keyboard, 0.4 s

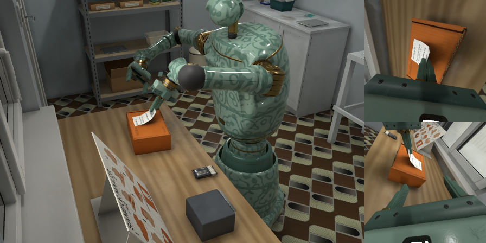R -218 676 1470, -5 28 -96, -67 -72 -18, 90. L -130 705 1294, -55 82 -15, 79 57 20, 0. Base. Camera 827, 0 51 86, 100 1 0

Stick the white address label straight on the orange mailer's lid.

L> d2 f14 w1
